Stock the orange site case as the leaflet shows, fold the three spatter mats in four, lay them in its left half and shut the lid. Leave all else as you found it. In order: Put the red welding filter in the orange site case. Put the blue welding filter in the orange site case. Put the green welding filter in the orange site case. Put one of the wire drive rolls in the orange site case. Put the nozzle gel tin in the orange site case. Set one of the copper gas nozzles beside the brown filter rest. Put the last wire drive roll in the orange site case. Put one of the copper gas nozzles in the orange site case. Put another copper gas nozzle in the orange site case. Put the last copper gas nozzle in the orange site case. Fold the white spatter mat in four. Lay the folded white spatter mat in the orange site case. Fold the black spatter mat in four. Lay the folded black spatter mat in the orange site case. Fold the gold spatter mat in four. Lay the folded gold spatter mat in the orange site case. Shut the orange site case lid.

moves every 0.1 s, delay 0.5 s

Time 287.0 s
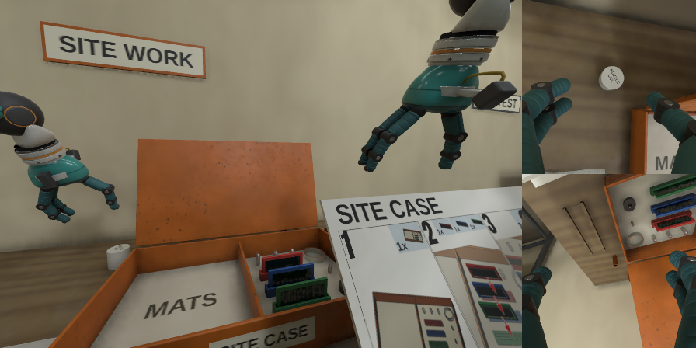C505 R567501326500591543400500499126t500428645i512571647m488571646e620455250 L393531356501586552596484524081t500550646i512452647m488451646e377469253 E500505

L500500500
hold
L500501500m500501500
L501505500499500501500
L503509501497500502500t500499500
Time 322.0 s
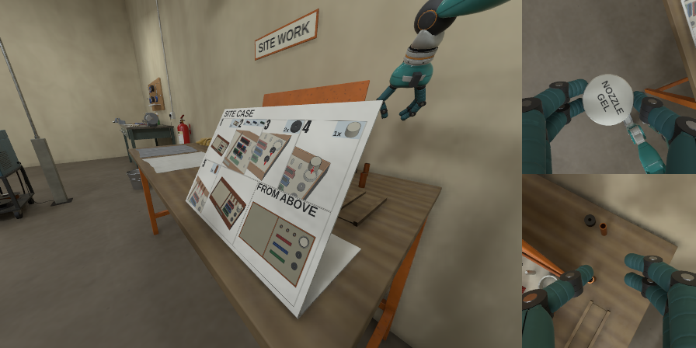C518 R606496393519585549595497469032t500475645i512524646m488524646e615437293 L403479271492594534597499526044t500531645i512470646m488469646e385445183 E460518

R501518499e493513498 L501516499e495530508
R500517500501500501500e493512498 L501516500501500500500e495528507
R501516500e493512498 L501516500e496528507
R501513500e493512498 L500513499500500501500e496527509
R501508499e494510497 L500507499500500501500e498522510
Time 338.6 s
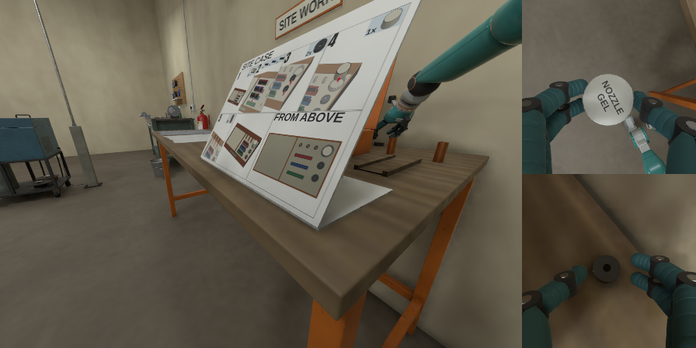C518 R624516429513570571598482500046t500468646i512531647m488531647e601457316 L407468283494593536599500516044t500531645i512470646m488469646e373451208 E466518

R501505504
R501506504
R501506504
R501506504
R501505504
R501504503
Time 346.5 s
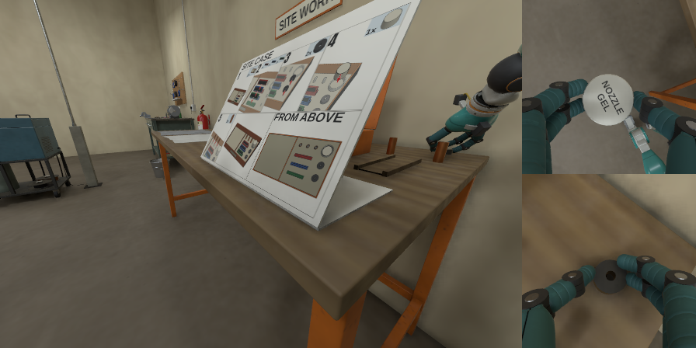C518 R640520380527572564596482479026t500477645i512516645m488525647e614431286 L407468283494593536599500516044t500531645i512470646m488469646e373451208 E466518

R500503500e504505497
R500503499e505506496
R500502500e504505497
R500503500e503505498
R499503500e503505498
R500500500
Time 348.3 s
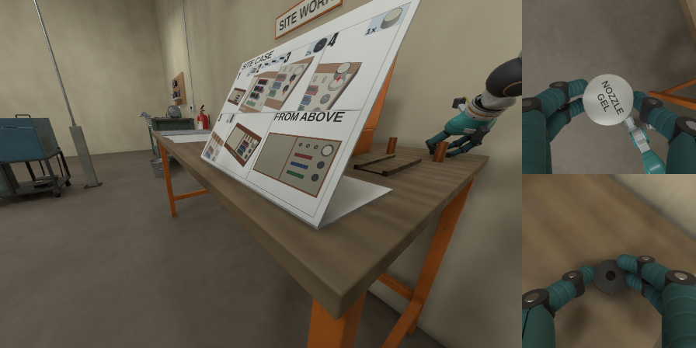C518 R640522380527572564596482479026t500477645i512516645m488524647e616434285 L407468283494593536599500516044t500531645i512470646m488469646e373451208 E466518

Rt500496500i500505500m500504499
hold
Ri500507501m500502500
Rm500499500
Rt500495501i500510502m500504500
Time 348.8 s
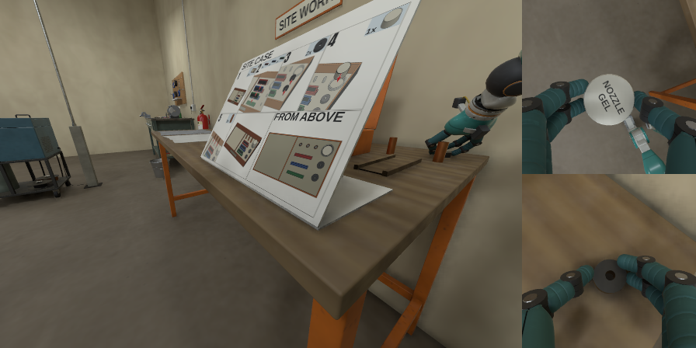C518 R640522380527572564596482479029t500475645i512517645m488526648e616434285 L407468283494593536599500516044t500532646i512471646m488470646e373451208 E466518

R500499500i500508501
Rm500503500
Rt500498500
hold
hold
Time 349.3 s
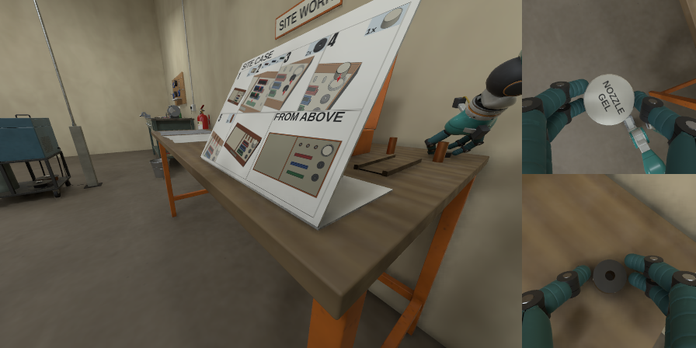C518 R640522380527572564596482479038t500472645i512524645m488529647e616434285 L407468283494593536599500516044t500532646i512471646m488470646e373451208 E466518

hold
R501499499498500501500
R501498500496500502500i500501500m500501500
R501498500495501503500e489490511
R501497501495501504500
R502496502495501504500
R501496501493501504500
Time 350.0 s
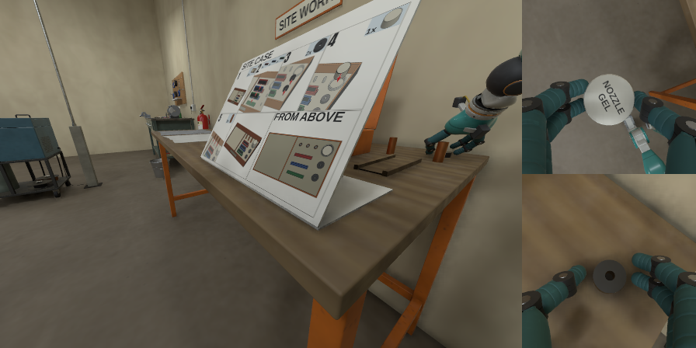C518 R640522380527572564596482479048t500467645i512532647m488532647e616434285 L407468283494593536599500516044t500532646i512471646m488470646e373451208 E466518

R500496501491501505500e505508499
R500497501490501506500t500499500e504509503
R500498501490501506500
R500498501489501506500
R501499501489501505500
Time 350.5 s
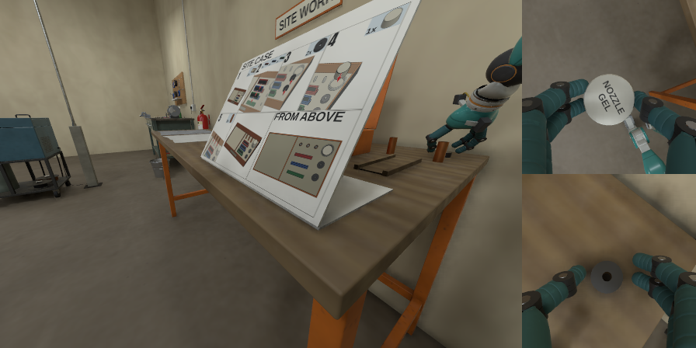C518 R641520380524578557597486479049t500467645i512533646m488533647e613430288 L407468283494593536599500516044t500532646i512471646m488470646e373451208 E466518

R500500502489501505500
R500500502489502505500
R500500501489502504500
R500500501489502504500
R501500502489502504500
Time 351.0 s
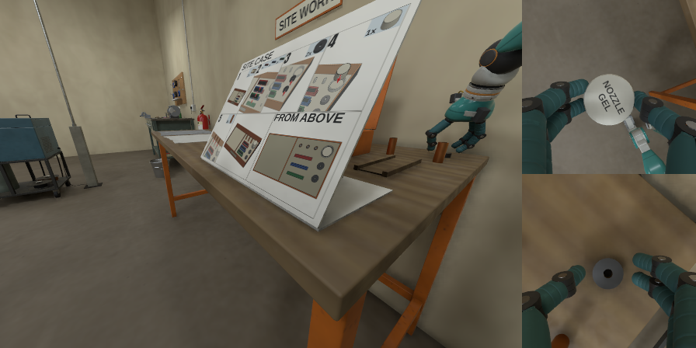C518 R641519380515591539597493479050t500466645i512533646m488533647e614436290 L407468283494593536599500516044t500532646i512471646m488470646e373451208 E466518

R501501502489502505500
R501501501489502504500
R501500501491501503500
R500500501493501503500
R500500501495501502500
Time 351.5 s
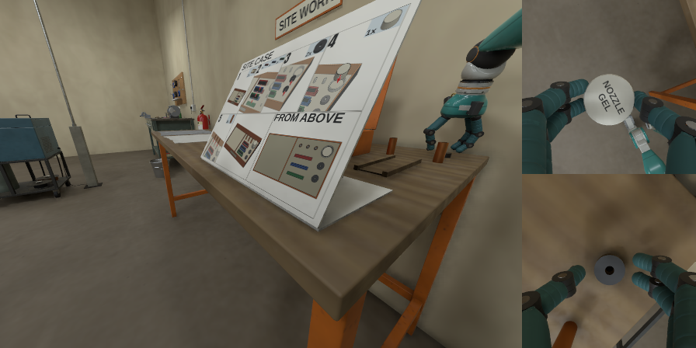C518 R641520380508598519597497476050t500466645i512533646m488533647e611442300 L407468283494593536599500516044t500532646i512471646m488470646e373451208 E466518

R500501501497500501500
hold
R500500500499500500500
hold
hold
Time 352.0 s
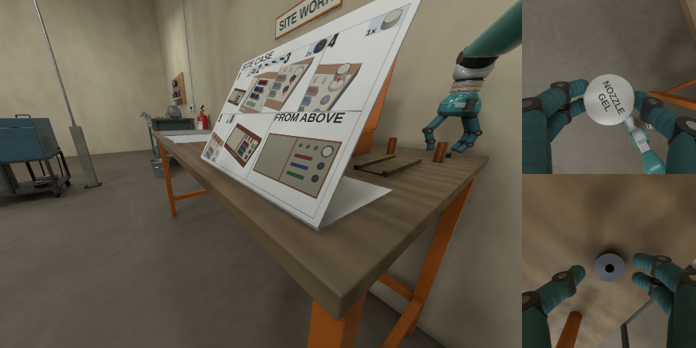C518 R641520380501600502596500473050t500466645i512533646m488533647e603453314 L407468283494593536599500516044t500532646i512471646m488470646e373451208 E466518

hold
hold
R500502499
R500504498
R501504498
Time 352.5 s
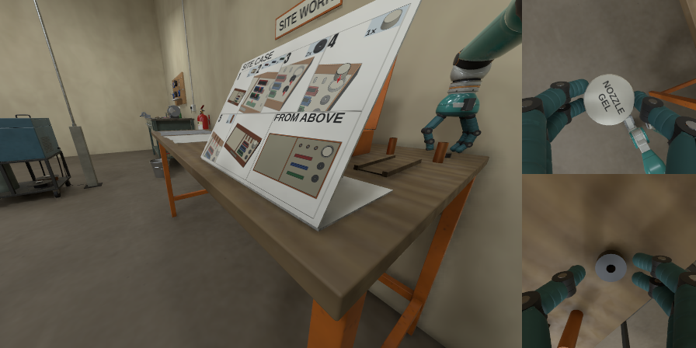C518 R641520380500600500596500473050t500466645i512533646m488533647e600458318 L407468283494593536599500516044t500532646i512471646m488470646e373451208 E466518

R501504499
R500505500
R500505500
R500504500
R500504500
R500504500
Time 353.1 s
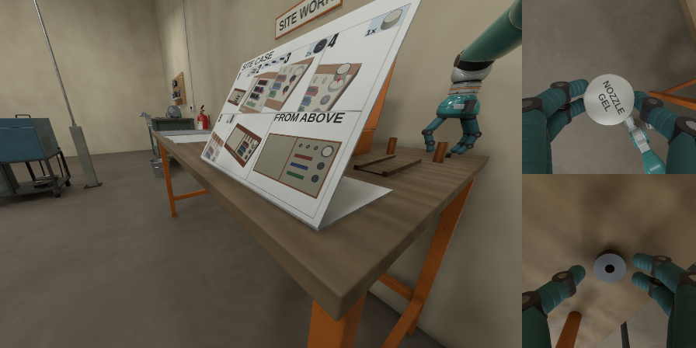C518 R641521379500600500596500474050t500466645i512533646m488533647e601456317 L407468283494593536599500516044t500532646i512471646m488470646e373451208 E466518

R500505500
R500500500
hold
Rm500501500
hold
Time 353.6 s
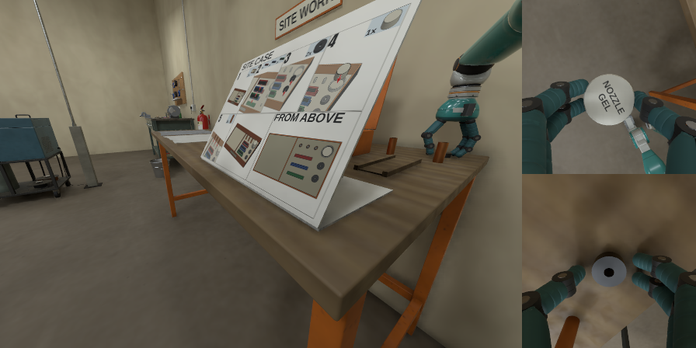C518 R641524379500600500596500473050t500466645i512533646m488533647e601457317 L407468283494593536599500516044t500532646i512471646m488470646e373451208 E466518

Lt500483496i500512497m500512497
R500500500
Rt500501500m500499500
hold
Rt500506500i500494500m500494500
Rt500512500i500488500m500488500
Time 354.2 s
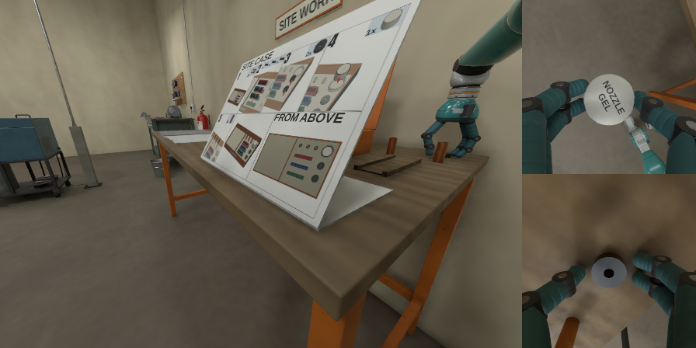C518 R641524379500600500596500474050t500466645i512533646m488533647e601458317 L407468283494593536599500516044t500532646i512471646m488470646e373451208 E466518

Rt500512500i500488500m500488500
Rt500512500i500488500m500488500
Rt500501500i500500499m500500499
Rt500505497i500498498m500497498
Rt500511495i500494497m500493497
R500500500t500512495i500492497m500491497
Rt500512496i500490497m500490497
Ri500490498
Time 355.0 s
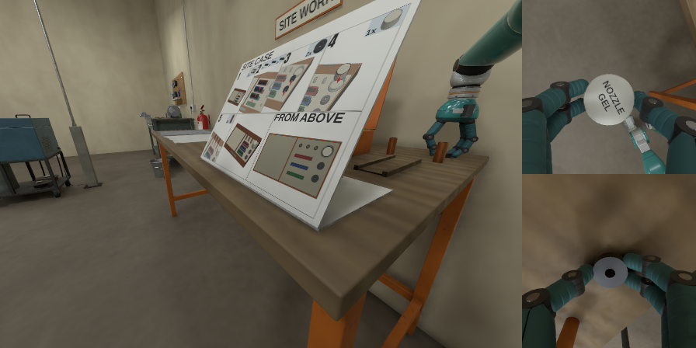C518 R641524379500600500596500473029t500476647i512522647m488523647e601457317 L407468283494593536599500516044t500532646i512471646m488470646e373451208 E466518

R500499500
hold
hold
R499491499
R498480499
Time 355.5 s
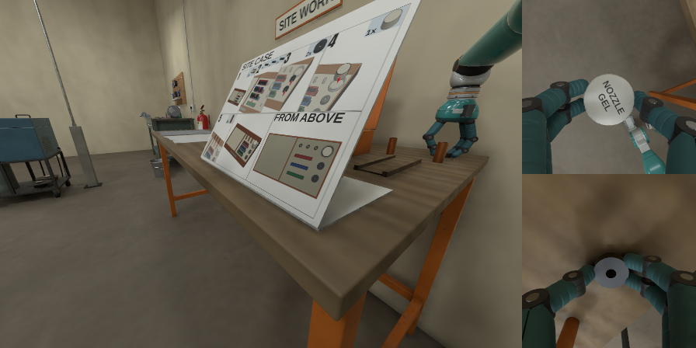C518 R641524379500600500596500474028t500478645i512523646m488523646e601457317 L407468283494593536599500516044t500532646i512471646m488470646e373451208 E466518

R497469498
R495462497
R491462496500499501500
R485468494500496501500
R476477492500492500500
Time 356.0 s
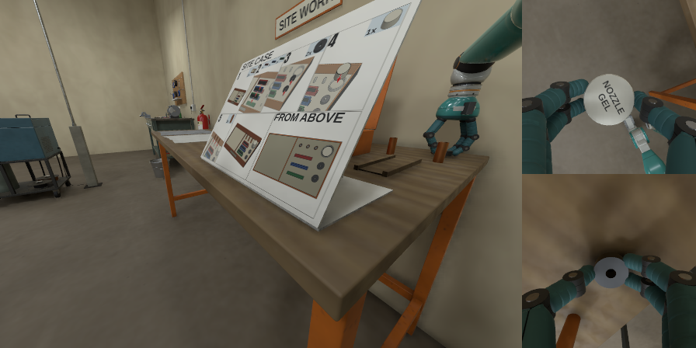C518 R641521379500600500596500474028t500478645i512523646m488523646e601456316 L407468283494593536599500516044t500532646i512471646m488470646e373451208 E466518

R468484490500489500500
R463489488500487500500
R461492488500486501500
R459493488499486501500
R459493488499486501500
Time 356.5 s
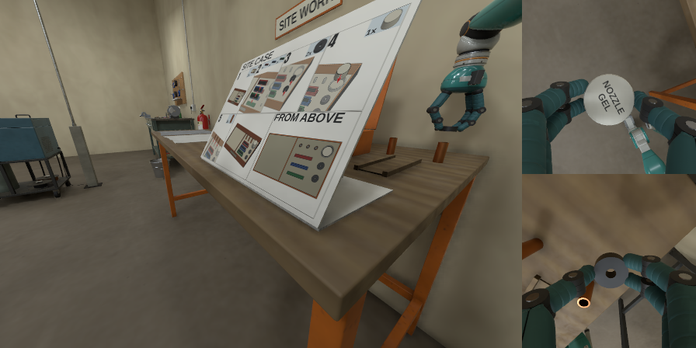C518 R637505377500600500597500476028t500478645i512522646m488523646e605447310 L407468283494593536599500516044t500532646i512471646m488470646e373451208 E466518

R460493489500486501500
R460494490500486501500e504501494
R460496496499486500500
R460498502499486500500
R460501508500486501500
